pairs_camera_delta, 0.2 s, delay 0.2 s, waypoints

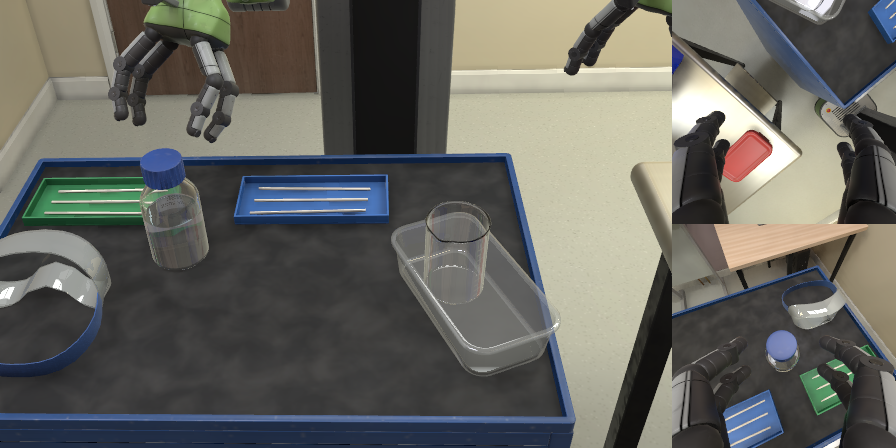R -192 -119 883, -23 97 4, -91 -23 34, 80, tips 19 -48 146, 18 48 146, -18 48 147, -18 -48 146. L 341 -161 879, -1 80 60, -67 -45 59, 126, tips 18 74 147, 18 -74 147, -18 -74 147, -18 74 147. Camera 1595, -4 -77 -63

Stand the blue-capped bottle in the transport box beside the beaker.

R: position x=-3 y=+28 z=+8 rotation rx=+0.2 ry=-0.1 rz=-0.2 grip=-19 thumb thumb_x=-1 thumb_y=+12 thumb_z=+0 index index_x=+0 index_y=-12 index_z=+0 middle middle_x=+0 middle_y=-11 middle_z=+0 ring ring_x=+0 ring_y=+12 ring_z=+0 | L: position x=+0 y=+0 z=+0 rotation rx=+0.3 ry=+0.1 rz=+0.2
